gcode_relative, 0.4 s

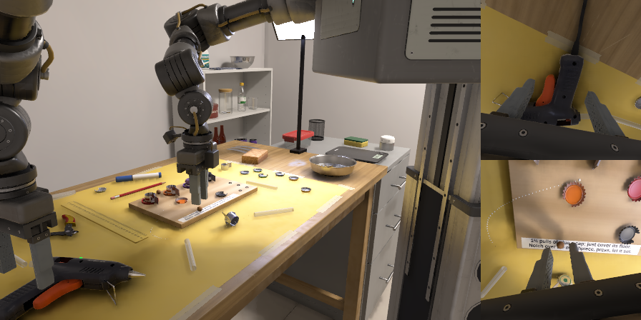R 378 -172 51, 0 0 -100, -36 -93 0, 25. L 597 140 65, 0 0 -100, 89 -45 0, 75. Base. Camera 291 580 357, -1 -96 -28, -100 1 0

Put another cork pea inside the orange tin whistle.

T1 G91 G1 X0.1 Y0.1 Z-16.6
